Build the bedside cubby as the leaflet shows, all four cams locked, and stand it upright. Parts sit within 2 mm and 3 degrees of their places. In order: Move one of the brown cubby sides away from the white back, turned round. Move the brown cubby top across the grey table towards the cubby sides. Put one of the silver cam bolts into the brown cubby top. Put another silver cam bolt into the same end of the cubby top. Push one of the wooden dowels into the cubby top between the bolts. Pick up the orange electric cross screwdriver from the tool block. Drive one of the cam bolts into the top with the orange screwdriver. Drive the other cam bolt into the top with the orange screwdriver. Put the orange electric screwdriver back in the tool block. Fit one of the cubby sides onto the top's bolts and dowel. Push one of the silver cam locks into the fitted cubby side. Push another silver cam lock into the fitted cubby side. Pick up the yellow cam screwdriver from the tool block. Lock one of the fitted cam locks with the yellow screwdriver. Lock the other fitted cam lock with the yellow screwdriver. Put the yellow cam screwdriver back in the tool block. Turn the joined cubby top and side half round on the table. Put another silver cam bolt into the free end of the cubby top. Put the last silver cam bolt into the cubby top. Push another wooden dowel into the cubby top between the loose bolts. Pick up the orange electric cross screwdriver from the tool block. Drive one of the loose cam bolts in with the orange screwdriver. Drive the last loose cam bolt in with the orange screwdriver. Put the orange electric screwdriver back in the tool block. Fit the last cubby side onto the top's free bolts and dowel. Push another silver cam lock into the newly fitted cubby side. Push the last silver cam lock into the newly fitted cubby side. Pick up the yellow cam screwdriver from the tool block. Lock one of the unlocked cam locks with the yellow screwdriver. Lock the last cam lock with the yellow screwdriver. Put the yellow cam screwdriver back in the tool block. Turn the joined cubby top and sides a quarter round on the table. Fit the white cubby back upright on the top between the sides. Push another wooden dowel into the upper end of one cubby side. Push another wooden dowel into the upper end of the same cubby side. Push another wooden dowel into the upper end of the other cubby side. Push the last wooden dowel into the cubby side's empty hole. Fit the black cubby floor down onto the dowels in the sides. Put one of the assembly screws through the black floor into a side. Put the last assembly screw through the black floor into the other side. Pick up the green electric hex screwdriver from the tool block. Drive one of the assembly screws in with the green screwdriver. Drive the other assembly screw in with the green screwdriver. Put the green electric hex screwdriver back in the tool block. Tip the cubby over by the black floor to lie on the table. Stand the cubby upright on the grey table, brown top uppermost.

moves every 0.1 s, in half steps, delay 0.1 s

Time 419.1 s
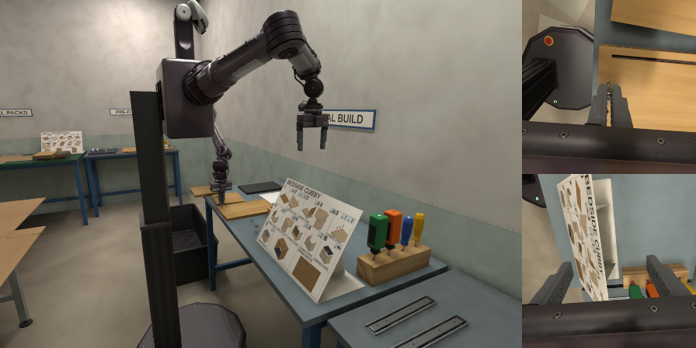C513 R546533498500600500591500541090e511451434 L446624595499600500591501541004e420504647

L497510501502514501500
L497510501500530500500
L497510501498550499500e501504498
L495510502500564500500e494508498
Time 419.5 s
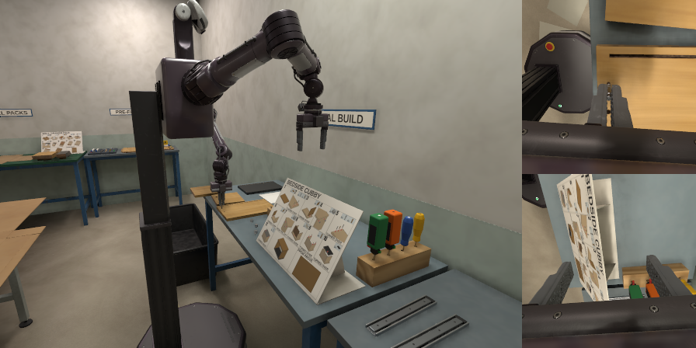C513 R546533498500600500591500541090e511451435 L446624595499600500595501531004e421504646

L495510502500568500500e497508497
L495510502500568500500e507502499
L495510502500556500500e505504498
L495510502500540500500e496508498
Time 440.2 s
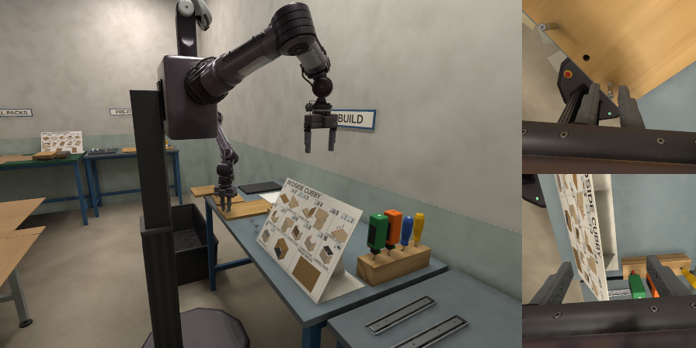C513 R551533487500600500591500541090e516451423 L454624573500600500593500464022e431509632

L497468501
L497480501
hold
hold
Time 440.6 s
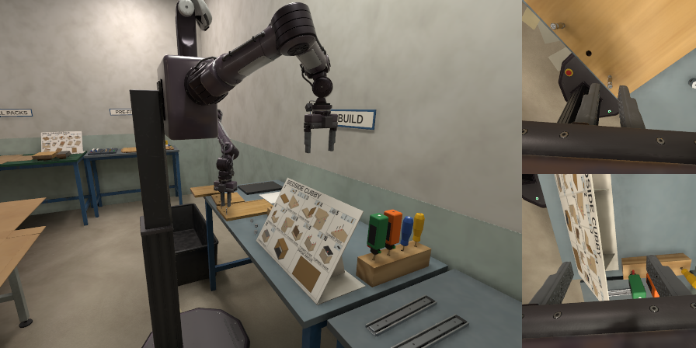C513 R551533487500600500591500541090e516451423 L454617573500600499593500464022e430506634

hold
L501478498
L508456497500498500500
L534444490500488500500
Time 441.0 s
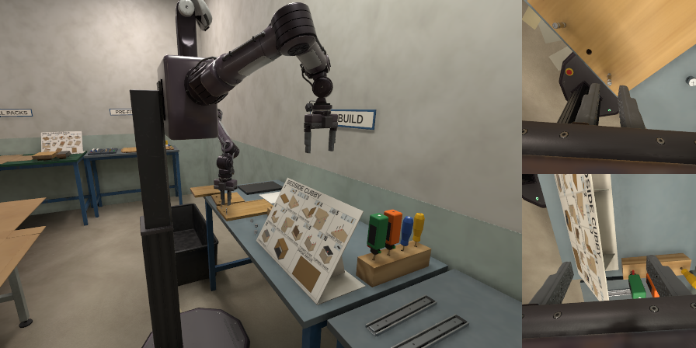C513 R551533487500600500591500541090e516451423 L455614573500600499593500464022e430505634

L563446483500478500500
L585466476500470500500
L595488474500468500500e574510465
L599496473500466500500e575510459
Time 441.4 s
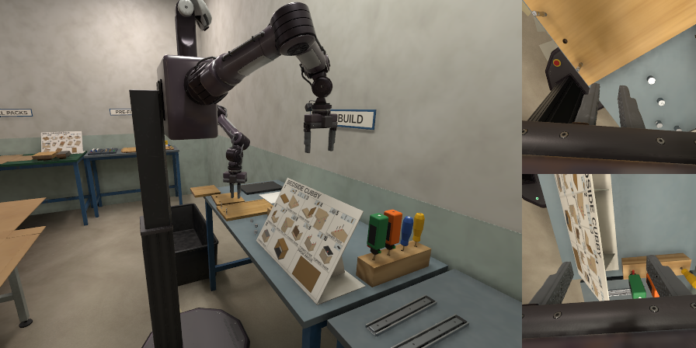C513 R551533487500600500591500541090e516451423 L470605569500600499598500481022e438504632

L599498473500466500500e570512455
L597498473500466500500
L597498475500466500500
L599498475501466498500
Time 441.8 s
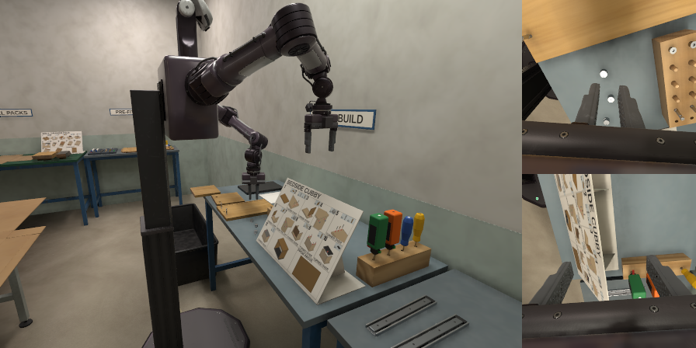C513 R551534487500600500591500541090e516451423 L493605563499600499600501507022e454507622

L599500475501466498500
L597504475500466500500
L590512476500468500500
L560524485501478498500
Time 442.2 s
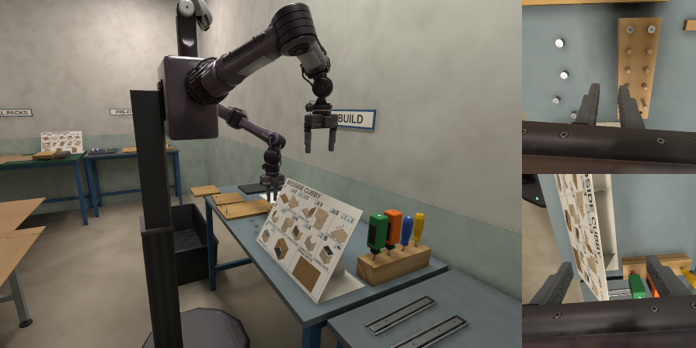C513 R551534487500600500591500541090e516451423 L517606557499600499593501536022e468510605

L528534494501488498500
L508524501
hold
hold
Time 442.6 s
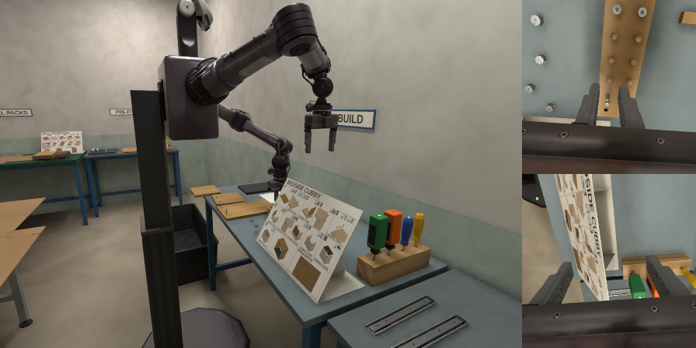C513 R551534487500600500591500541090e516451423 L522611556499600500591501541022e470512600

hold
L497516501501500498500
L497532501
L496532500
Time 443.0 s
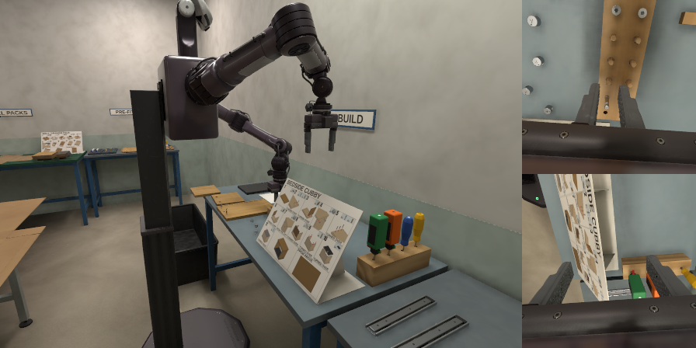C513 R551534487500600500591500541090e516451423 L521614556500600500591500541022e470513600

L497526501
L497524503
L497522501
L496514500
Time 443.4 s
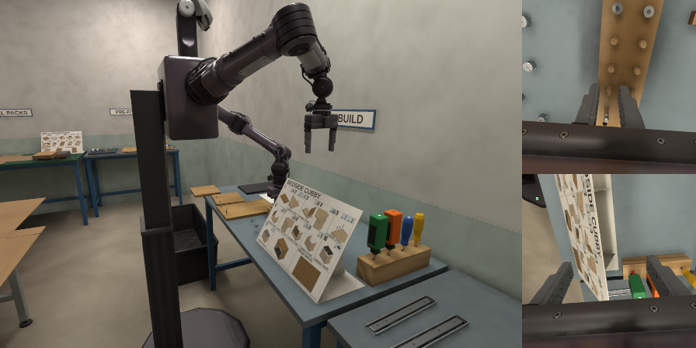C513 R551534487500600500591500541090e516451423 L522620556500600500591500541022e470515597

hold
hold
L499498502501500498478
hold
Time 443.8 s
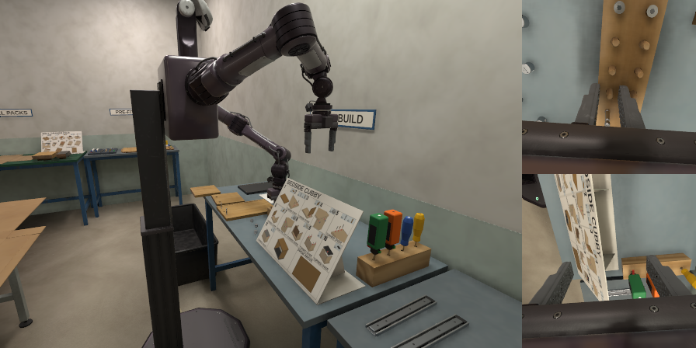C513 R551534487500600500591500541090e516451423 L521622556500600500591500541022e469516597

L497498501500500500500
hold
hold
hold
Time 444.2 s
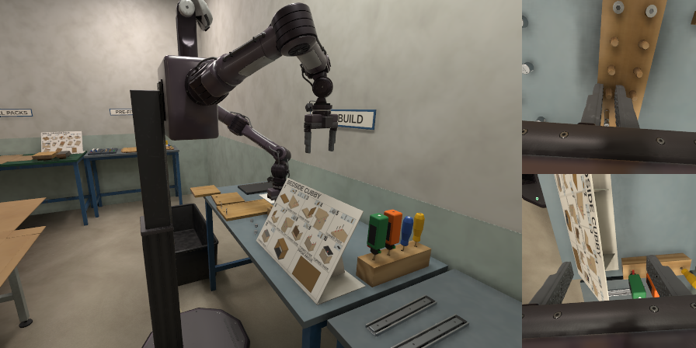C513 R551534487500600500591500541090e516451423 L522622556501600500591499541008e469516597

hold
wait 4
L497484501
L497466501e507482509
L496450500e506474517
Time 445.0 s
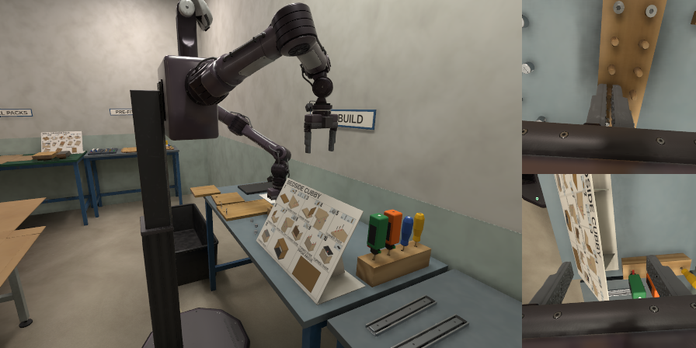C513 R551534487500600500591500541090e516451423 L522620556501600500591499541006e469516597

L487442506
L454458518
L418478532
L398494538
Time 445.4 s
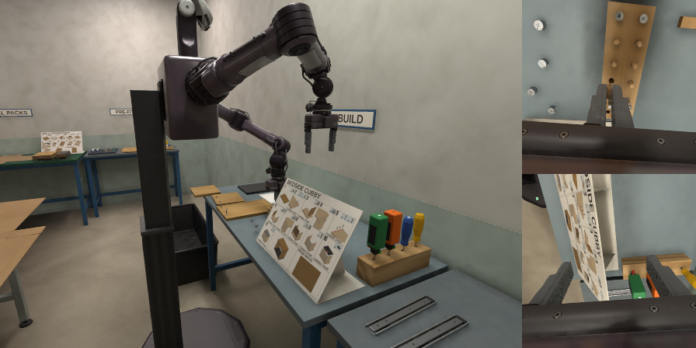C513 R551534487500600500591500541090e516451423 L515610558501600500591499541006e464511609

L397498542
L397500540
L398500538499500502500
L399502537e432486550
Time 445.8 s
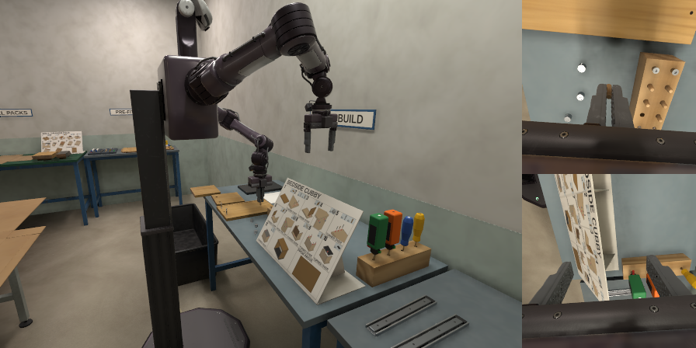C513 R551533487500600500591500541090e516451423 L496609566501600500591499541006e453511620

L399504537e429482547
L398508538
L400514539
L402522540
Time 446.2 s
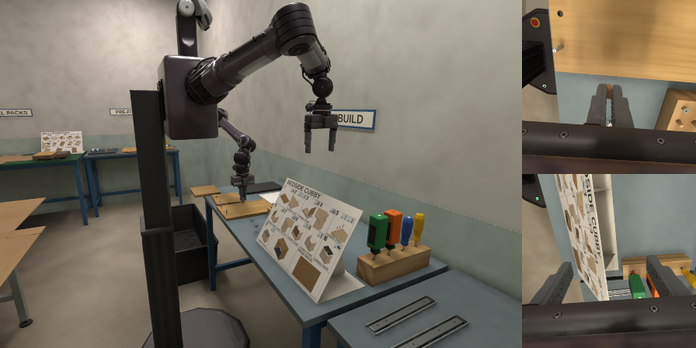C513 R551534487500600500591500541090e516451423 L474610575500600500591500541006e436508631

L405528537
L421530530
L442532522
L468534511
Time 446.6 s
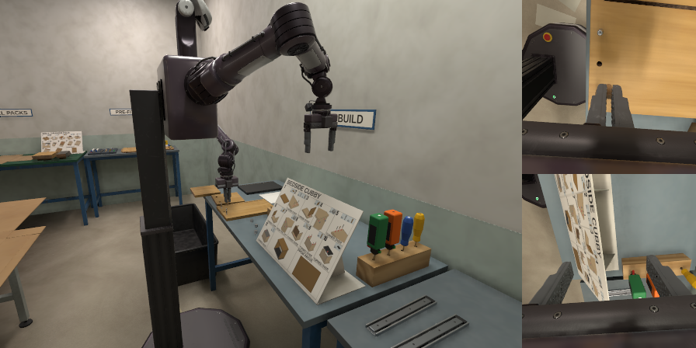C513 R551533487500600500591500541090e516451423 L454616583500600500591500541006e418504636

L490530503
L500518500
hold
L498500499
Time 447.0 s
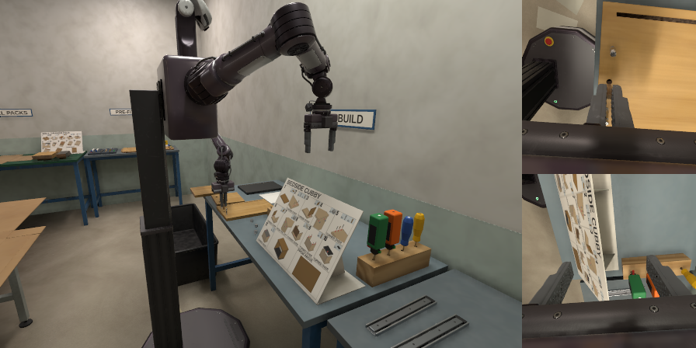C513 R551534487500600500591500541090e516451423 L450622584500600500591500541006e416506636

hold
hold
hold
L498506499
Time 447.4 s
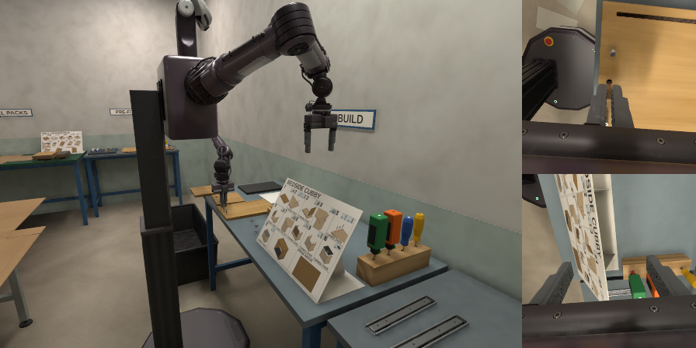C513 R551533487500600500591500541090e516451423 L450622584500600500591500541006e416506636

L498512499502500501500
L498514499
L498512499
L496510498e513502499
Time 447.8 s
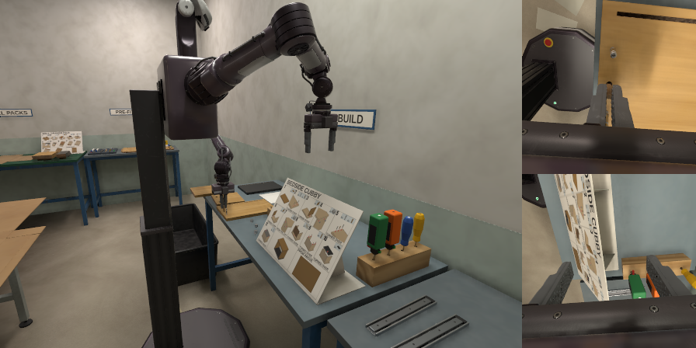C513 R551533487500600500591500541090e516451423 L450624584500600501591500541006e417507635

L496508498e513502499
L498508499e508504497
L497508501e504506495
L497508501
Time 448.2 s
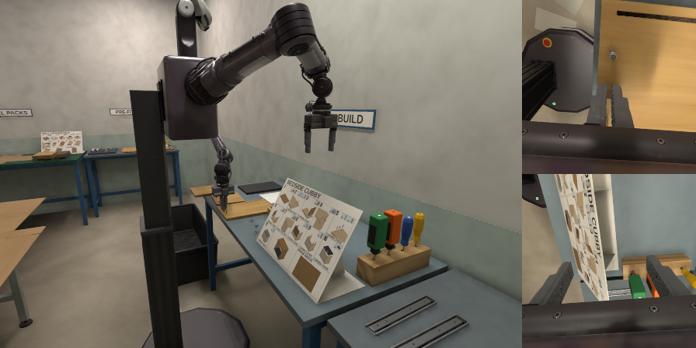C513 R551533487500600500591500541090e516451423 L450626584500600501591500541006e419508635

hold
hold
hold
L497508501
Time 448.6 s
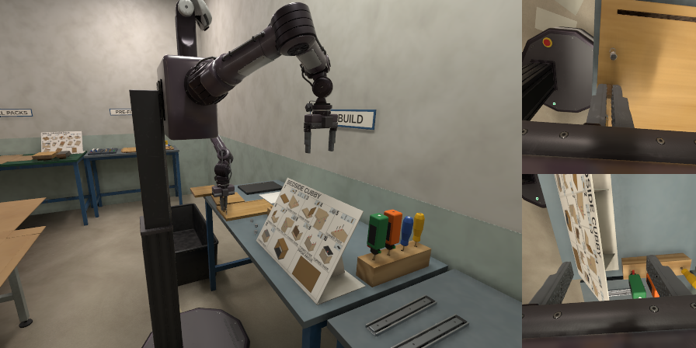C513 R551534487500600500591500541090e516451423 L450627584500600500591500541006e419508635

L497510501
L497514501
L497514501
L497512501
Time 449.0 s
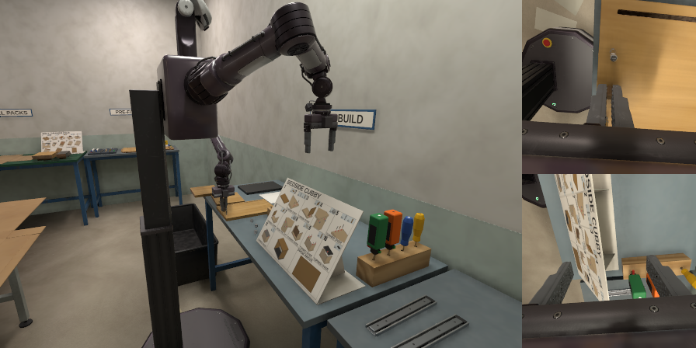C513 R551533487500600500591500541090e516451423 L450628584500600501591500541006e419509634

hold
hold
hold
L497504501
L497500501500500500516
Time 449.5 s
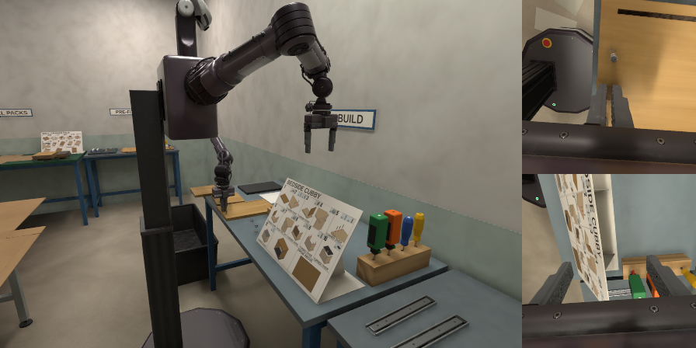C513 R551534487500600500591500541090e516451423 L450629584500600501591500541006e419509634

hold
hold
hold
hold
hold
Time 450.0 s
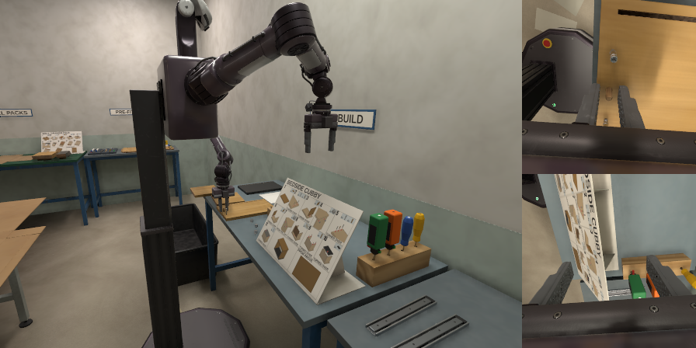C513 R551533487500600500591500541090e516451423 L450629584500600501591500541022e419509634

L498494499
L498474499
L498456499
L498468499
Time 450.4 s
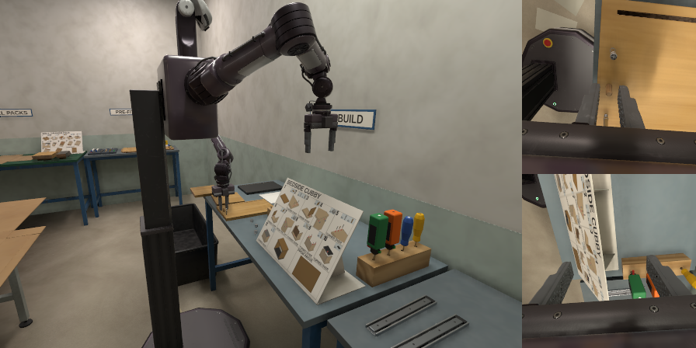C513 R551533487500600500591500541090e516451423 L450625584500600501591500540022e418508635

L498488499
L498498499
hold
L497500501500500500478
L497500501502500501500
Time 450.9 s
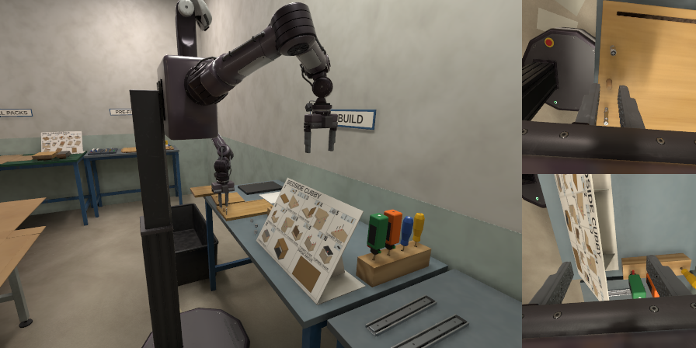C513 R551533487500600500591500541090e516451423 L450622584500600501591500541022e417506636

L497500501
hold
hold
L498506499
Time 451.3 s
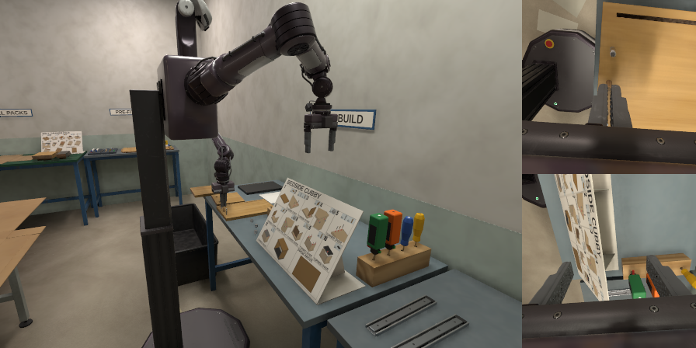C513 R551533487500600500591500541090e516451423 L450622585499600501591500541000e417506636

L497512501
L498514499
L500514500
L500516500
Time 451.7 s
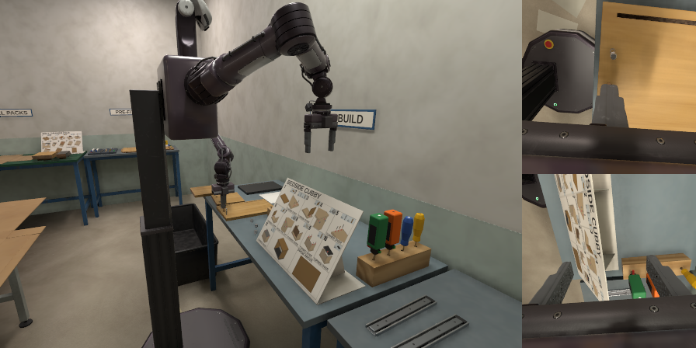C513 R551533487500600500591500541090e516451423 L449624585499600501591500541000e418507635

L500522500500498500500
L500526500
L498528499
L498516499
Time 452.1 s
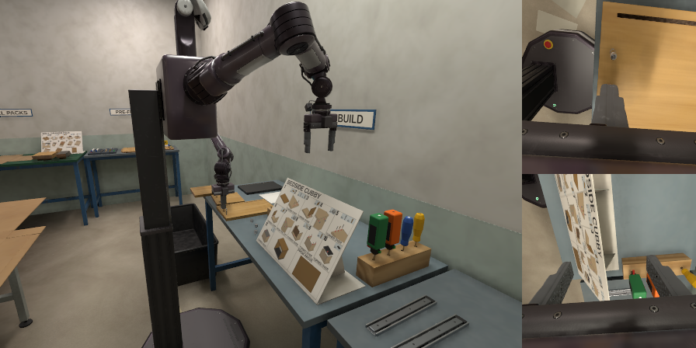C513 R551533487500600500591500541090e516450424 L450625585499600502591500541000e418508635

L498500499
L498484499
L498470499500500500522
L496476498
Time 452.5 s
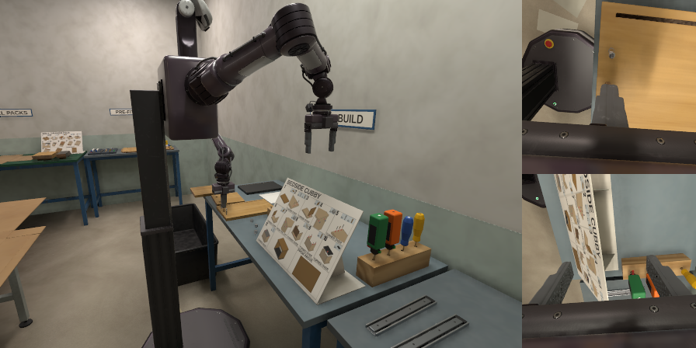C513 R551534487500600500591500541090e516451423 L450622585499600501591501541000e417506636

hold
hold
hold
hold
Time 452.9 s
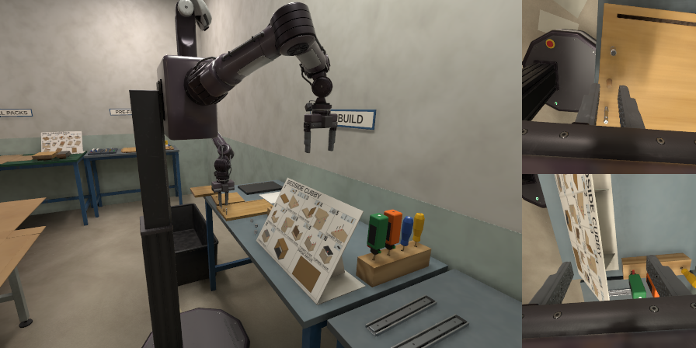C513 R551533487500600500591500541090e516451423 L450621585499600502591500541022e417506636

hold
hold
hold
hold
B501500500
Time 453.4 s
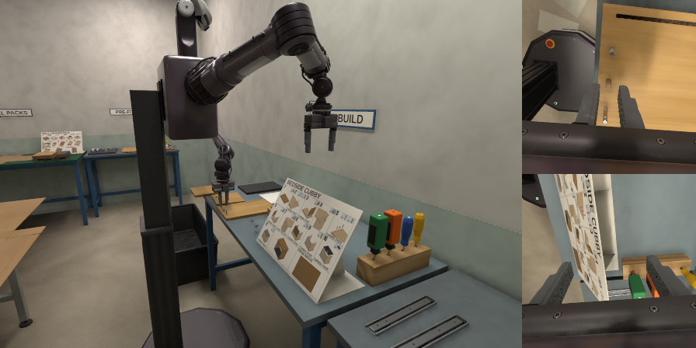C513 R551533487500600500591500541090e516451423 L450621585499600502591500541022e417506636

B507499500
B518497500
B526495500
B528495500
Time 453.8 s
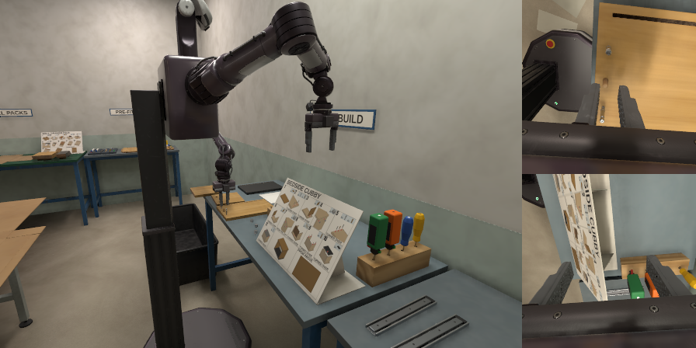C513 R553533488501600500591499541090e520451425 L452621585499600502591500541022e420506637

B522496499
hold
hold
hold
